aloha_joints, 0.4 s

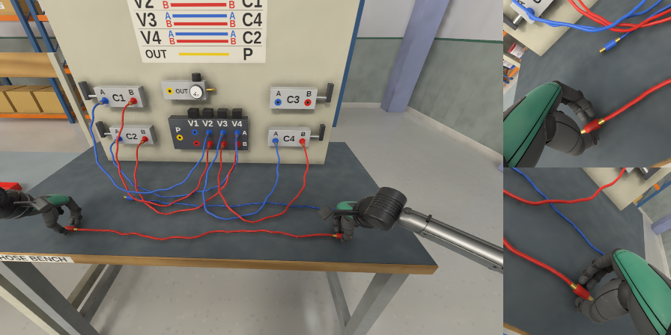R joints 52 59 -59 109 36 -67 52, 529 -251 19, -1 -7 -100, 100 -4 0, 19, tips 15 30 124, 23 65 126, 6 64 125, -10 41 59, -22 41 53. L joints 74 74 -84 71 93 -37 -8, 556 528 19, 1 2 -100, -100 3 -1, 20, tips 15 -29 124, 24 -64 125, 7 -64 125, -10 -41 59, -22 -41 53. Torso joints 271. Base. Head 0 28. Camera 135 0 496, 84 0 -55, 0 -100 0
[1.294, 1.298, -1.473, 1.242, 1.629, -0.642, -0.137, 0.21, 0.015, -0.029, 0.124, 0.024, -0.064, 0.125, 0.007, -0.064, 0.125, -0.010, -0.041, 0.059, -0.022, -0.041, 0.053, 0.900, 1.030, -1.035, 1.907, 0.636, -1.177, 0.905, 0.20, 0.015, 0.030, 0.124, 0.023, 0.065, 0.126, 0.006, 0.064, 0.125, -0.010, 0.041, 0.059, -0.022, 0.041, 0.053, 0.271, 0.000, 0.000, 0.000, 0.001, 0.481]

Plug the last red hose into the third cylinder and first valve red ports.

[1.320, 1.316, -1.470, 1.281, 1.565, -0.670, -0.089, 0.21, 0.014, -0.029, 0.124, 0.024, -0.064, 0.125, 0.007, -0.064, 0.125, -0.010, -0.040, 0.064, -0.022, -0.040, 0.058, 0.924, 1.023, -1.032, 1.922, 0.636, -1.227, 0.895, 0.21, 0.015, 0.030, 0.124, 0.023, 0.064, 0.126, 0.007, 0.065, 0.125, -0.010, 0.040, 0.065, -0.022, 0.040, 0.058, 0.271, 0.000, 0.000, 0.000, 0.001, 0.481]
